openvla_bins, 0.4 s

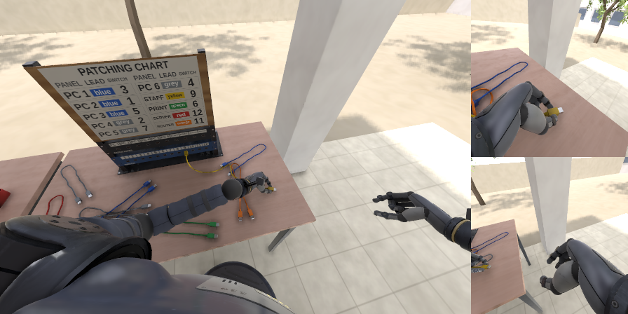R 443 153 485, -58 28 77, 45 -68 58, 17, tips 15 25 124, 15 69 126, 6 43 74, -10 40 66, -22 39 60. L 149 138 691, 68 56 47, -18 75 -63, 4, tips 16 -34 123, 16 -60 125, 6 -45 63, -10 -42 56, -22 -42 51. Base. Head 18 50. Camera 1461, 0 -65 -76

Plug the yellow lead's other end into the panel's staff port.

128 128 128 128 128 128 44 128 128 128 128 128 128 128 128 128 128 128 128 128 128 128 88 106 116 128 89 85 0 129 123 126 129 133 126 128 128 128 128 127 128 128 128 128 128 128 128 128 128
